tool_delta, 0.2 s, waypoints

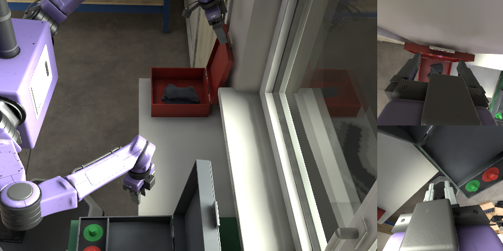R -63 1233 819, 0 100 0, -48 0 -88, 24. L 192 1048 1409, 42 91 3, 7 0 -100, 94. Base. Camera 1384, 5 74 67, 100 -7 0

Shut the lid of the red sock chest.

R500500500 L504501511500500500500 B500500500
